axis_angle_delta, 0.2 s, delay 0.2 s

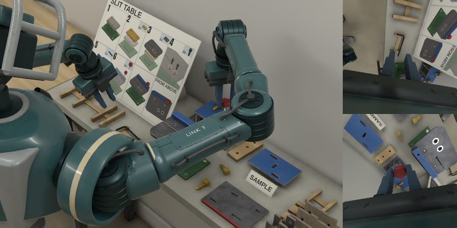R 555 -229 207, 1 0 -100, -72 69 -1, 28. L 451 90 153, 31 -10 -94, 89 -31 33, 22. Base. Camera -498 -694 1070, 67 40 -62, 52 -86 0

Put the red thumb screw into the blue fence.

right position: -1.1 1.3 1.6; rotation: 0.00 0.01 1.00 50.3; gripper: 0.0
base: 0.0 0.0 0.0
